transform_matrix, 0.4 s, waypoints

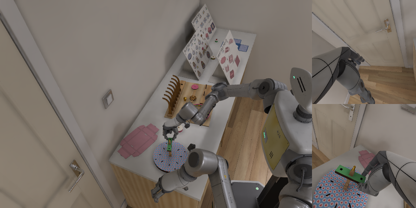R 594 -173 157, -1 22 -98, 100 -7 -2, 10, tips 16 32 134, 17 68 135, 7 49 68, -11 46 61. L 569 250 414, 0 0 -100, -96 -29 0, 104, tips 9 10 133, 25 -112 135, 6 -113 135, -11 -113 131. Base. Camera 531 625 1310, 11 -68 -73, -99 -8 -7
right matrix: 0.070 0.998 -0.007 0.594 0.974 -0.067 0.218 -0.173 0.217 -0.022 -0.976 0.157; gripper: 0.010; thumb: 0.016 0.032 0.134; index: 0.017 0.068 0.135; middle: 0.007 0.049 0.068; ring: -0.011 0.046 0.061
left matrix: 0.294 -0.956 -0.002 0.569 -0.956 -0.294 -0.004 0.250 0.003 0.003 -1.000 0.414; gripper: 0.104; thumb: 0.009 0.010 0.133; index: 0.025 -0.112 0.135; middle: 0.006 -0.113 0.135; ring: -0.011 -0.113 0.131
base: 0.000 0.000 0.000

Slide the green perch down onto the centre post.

right matrix: 0.068 0.998 -0.006 0.594 0.974 -0.065 0.219 -0.173 0.218 -0.020 -0.976 0.102; gripper: 0.000; thumb: 0.020 0.039 0.133; index: 0.018 0.062 0.133
left matrix: 0.294 -0.956 -0.002 0.569 -0.956 -0.294 -0.003 0.249 0.003 0.003 -1.000 0.414
